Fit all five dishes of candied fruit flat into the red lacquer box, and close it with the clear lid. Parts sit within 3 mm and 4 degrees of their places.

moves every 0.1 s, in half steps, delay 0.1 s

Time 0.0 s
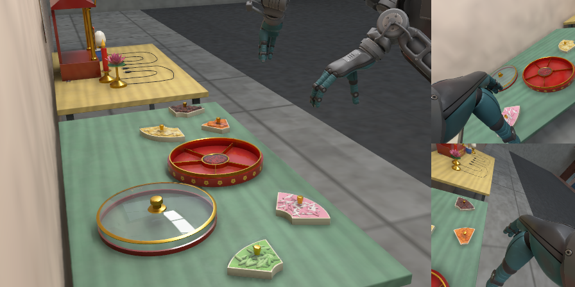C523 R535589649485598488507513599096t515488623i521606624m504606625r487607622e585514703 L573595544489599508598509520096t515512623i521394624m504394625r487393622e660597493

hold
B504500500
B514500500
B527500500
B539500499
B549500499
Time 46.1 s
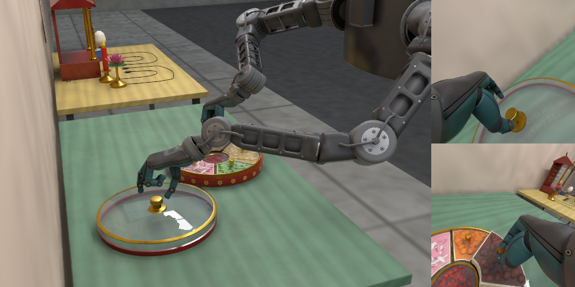C523 R489643619476594477422495562003t515533624i516559625m507545563r490542556e532571699 L457641514469595497595531510033t515486624i515420625m506457574r490460566e585609504

R498510501
R500510500
R500510500
R500510500
R500510500
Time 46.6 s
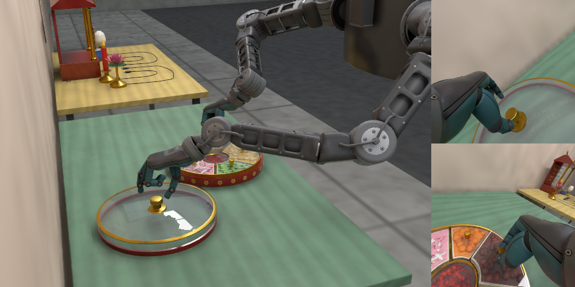C523 R489646619476594478422494562003t515533624i516559625m507545563r490542556e532572698 L457641514469595497595531510033t515486624i515420625m506457574r490460566e585609504

R500510500
R500510500
R500506500
hold
hold
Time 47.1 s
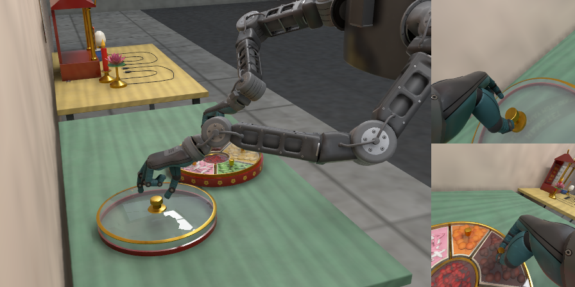C523 R489648619475594477422494562003t515533624i516559625m507545563r490542556e532573698 L457641514469595497595531510033t515486624i515420625m506457574r490460566e585609504

Rt501509497i502492497r500501500 L503510501t500494500i500505500
R500498500t500503499i500498499r500501500 L505520504
R500496500t500499500i500501500r500499500 L505526504t500495500i500505500
R500490500t500497500i499503500r500499500 L501524502t500496500i500504500
R498476501t500495500i499505500m500500501e499484506 L500518500t500497500i500504500
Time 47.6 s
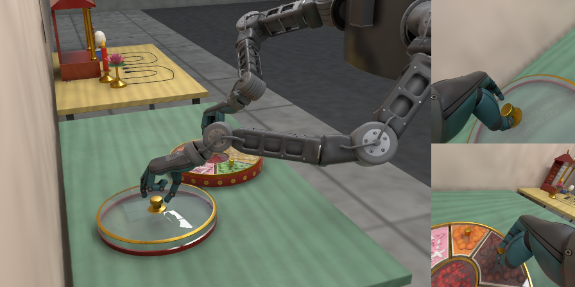C523 R489647619476594478422494562006t515531624i516561625m507545563r490542556e532573698 L458646514469595497595531510024t515480624i515425625m506457574r490460566e586610505

R500462500t500487500i499513500m500499505r500499505 L500512500t500497500i500504500
R500452500t500490500m500499504 Lt500497500i500504500
R500450500m500498505r500499505 L500502500t500496500i500504500
R500454500m500500506r500499505 Lt500496500i500504500
R500464500m500500506r500499505 Lt500496500i500504500
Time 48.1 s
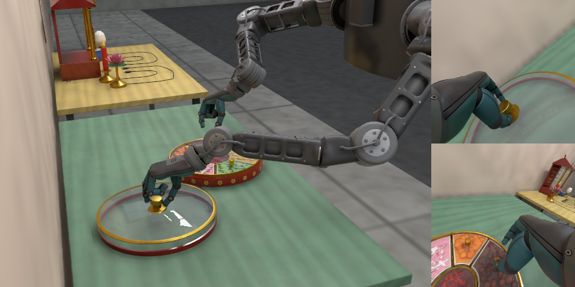C523 R489635619475594477422495562023t515520624i515574625m507543570r490540563e532568700 L458648514469595497595531510017t515476624i515431625m506457574r490460566e586610505

R498478501 Lt500501500i500504500
R500488500 Lt500495499i500504499
Lt501487497i502512497m500500497r500500498
R500498500 Lt502479494i503518494r500500497
Lt502479494i503519494m500500497r500500497
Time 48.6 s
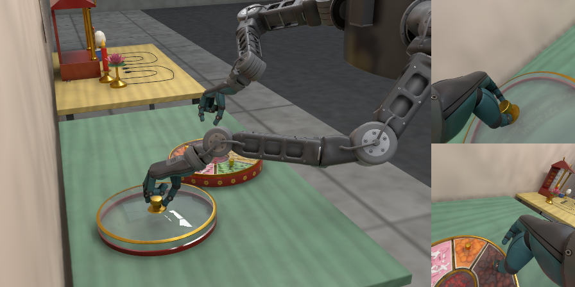C523 R489632619476594477422495562024t515520624i515574625m507543574r490540566e532567701 L458648514469595497595531510014t516474624i516433625m506457572r490460564e586610505

Lt501479494i502520494m500500497r500500497
Lm500500497r500500497
Lm500500497r500500497
R499500498 Lm500500497r500500497
R498500497 L500496500
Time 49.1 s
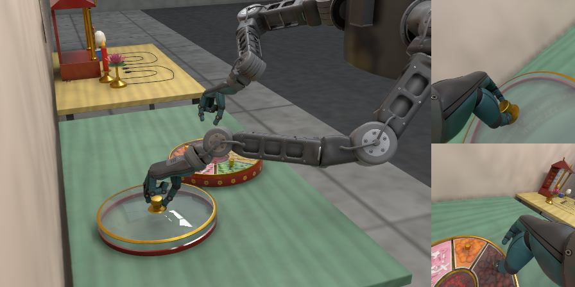C523 R489632619476594477422495562024t515520624i515574625m507543574r490540566e532567701 L458648514469595497595531510014t515474624i515433625m506457567r490460559e586610505

Lm500500497r500499498
hold
hold
R498486511504500502500t500494500i500505500 L500486500m500499498r500499499
R495472522510500505500 L501472502
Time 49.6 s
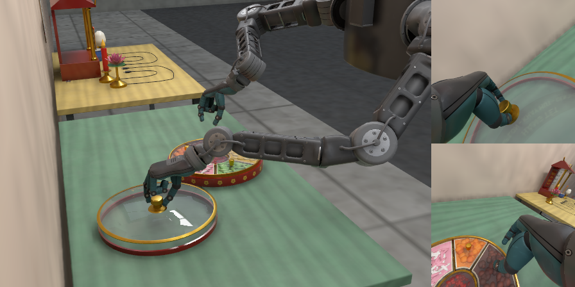C523 R488631619475594479422493562026t515519624i515575625m507543574r490540566e532567701 L458647514469595497595531510014t515474624i515433625m506456564r490458557e586610505

R489456543515502509500t500496500e509474518 L502454511500502500500
R485448562520502509500 L509440525500504500500m500499500r500499499
R481454581520500509500 L522434550500508500500
R478466592519498507500 L533440574500514500500
R477482598515498505500 L542454592500518500500
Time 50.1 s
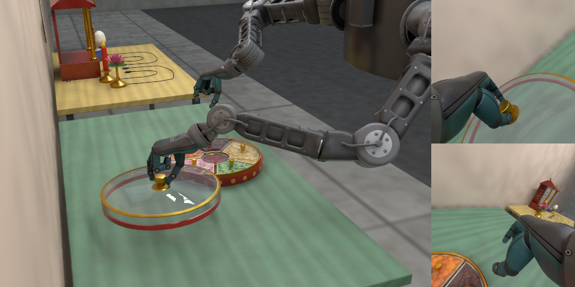C523 R484619638468595494423477560031t515515624i515579625m507543574r490540566e541559712 L463632525469595498595531504015t515474624i515433625m506455563r490457556e587611504

R478494595511498502500 L546466601502520499500
R481500581508498502500 L546482606502520499500
R484500565507498500500 L547494607500520500500e509506504
R489500543506500501500 L547498607500520500500e503500493
R492500524504500502500 L547498603499520498500e502504506
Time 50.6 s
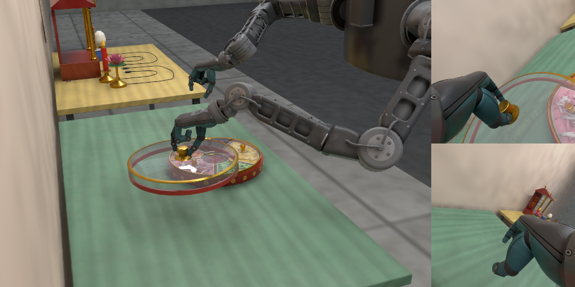C523 R480618658467594501422472557031t515515624i515579625m507543574r490540566e555555722 L476628553469595504594531486015t515474624i515433625m506455563r490457556e591614506

R496500512 L546498606500520500500e495498503
L547498610502520499500e490494504
L548502605502520499500
L547504603500520500500
L540514588500518500500
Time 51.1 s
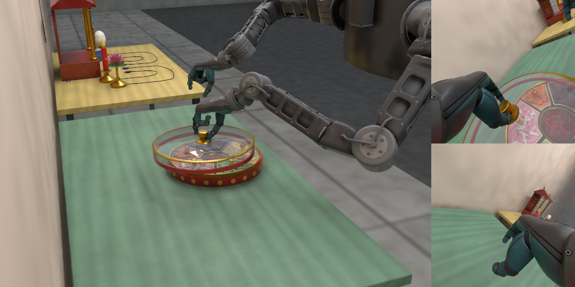C523 R479618660466594502422471556031t515515624i515579625m507543574r490540566e556555723 L489629582471595509590531469015t515474624i515433625m506455563r490457556e590615510

L532518572502516499500
L520520546502510499500
L511516529500506500500
L506508513
hold
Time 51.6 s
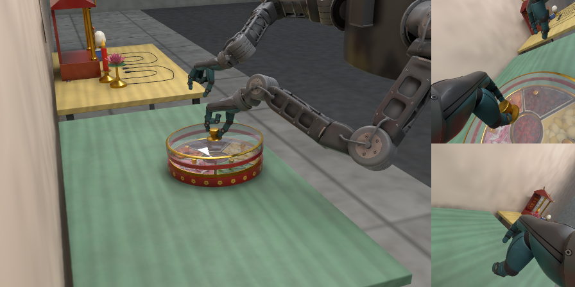C523 R479618660466594502422471556031t515515624i515579625m507543574r490540566e556555723 L495633595472595512587531461015t515474624i515433625m506455563r490457556e591617515

L499498498
hold
hold
hold
hold
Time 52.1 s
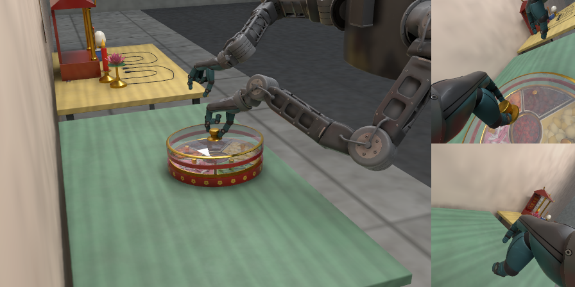C523 R479618660466594502422471556031t515515624i515579625m507543574r490540566e556555723 L495633594472595512587531462015t515474624i515433625m506455563r490457556e591617515

L500500500
hold
hold
hold
L499500498
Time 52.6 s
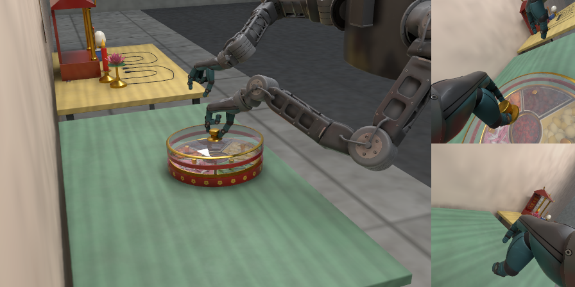C523 R479618660466594502422471556031t515515624i515579625m507543574r490540566e556555723 L495633594472595512587531462015t515474624i515433625m506455563r490457556e591617515

L500504500
L500508500
L500510500503500501500
L500510500
L502510499
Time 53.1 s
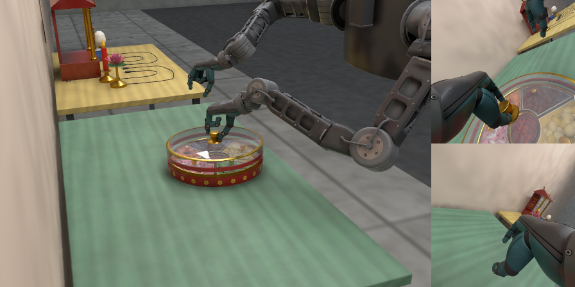C523 R479618660466594502422471556031t515515624i515579625m507543574r490540566e556555723 L495636594472595513587531462015t515474624i515433625m506455563r490457556e592618515

L500508500
L500508500
L500510500
L500510500
L500510500
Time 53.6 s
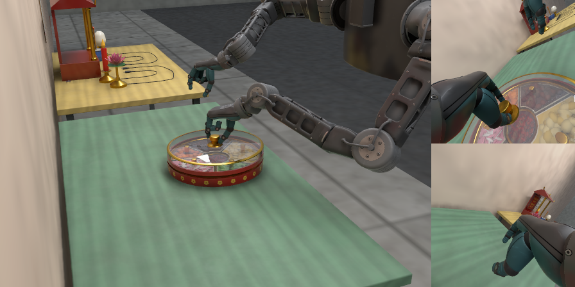C523 R479618660466594502422471556031t515515624i515579625m507543574r490540566e556555723 L495639594472595513587531462015t515474624i515433625m506455563r490457556e593619515

L500508500
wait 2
Lt502486496i502513496
Lt500497499i500503499
L498498501t500502500i500499500
L498494501t500503500i500497500
L500486500t500506500i500494500m500500501r500500501
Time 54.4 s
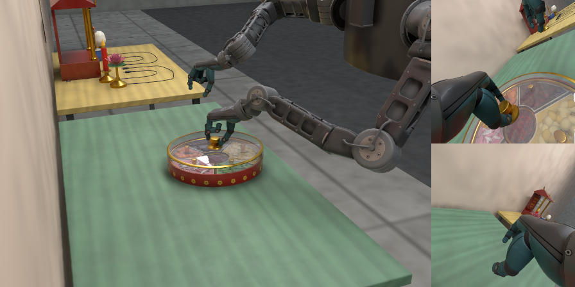C523 R479618660466594502422471556031t515515624i515579625m507543574r490540566e556555723 L495640594472595513587531462019t515477624i515431625m506455563r490457556e593619515

L500474500t500519500i500481500m500501505r500502505
L499456498501500502500t500525499i500479500m500500506r500501505
L501438497t500516500m500500506r500501505e482486490
L511430491499500503500t500505500m500500505r500501505
L520432480500500504500m500501505r500501505
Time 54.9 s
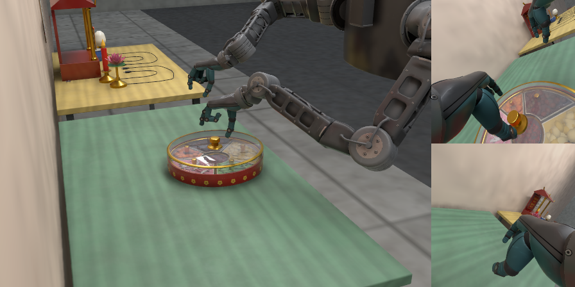C523 R479618660466594502422471556031t515515624i515579625m507543574r490540566e556555723 L496626594470594514586533462053t514500624i515409625m506455571r490459563e590617513

L540448462500498504500r500501503
L560464445498498504500
L576482430496500500500
L585496422
L589500420496500498500
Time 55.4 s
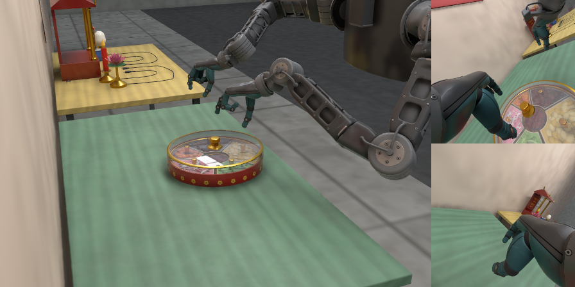C523 R479618660466594502422471556031t515515624i515579625m507543574r490540566e556555723 L512618578467594512586535462051t514499624i515409625m506456574r490460566e603617498

L586502423494500499500e581482419
L573502432494500499500
L560502445496500498500
L541500464
L524500478
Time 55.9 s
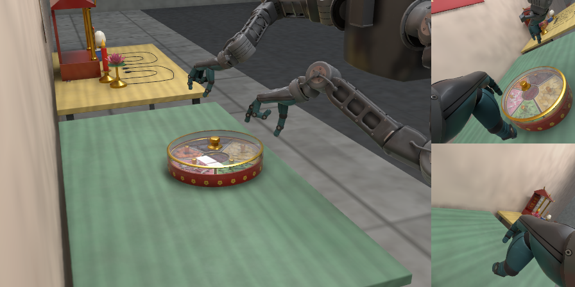C523 R479618660467594502422471556031t515515624i515579625m507543574r490540566e556555723 L530618561468594509586533461051t514499624i515409625m506456574r490460566e621612481

hold
hold
L500500500
hold
hold
L500500500498500501500
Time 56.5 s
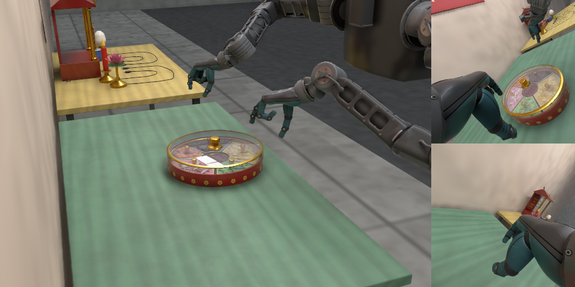C523 R479618660466594502422471556031t515515624i515579625m507543574r490540566e556555723 L532618560468594509586533461051t514499624i515409625m506456574r490460566e623611480

hold
hold
hold
hold
hold
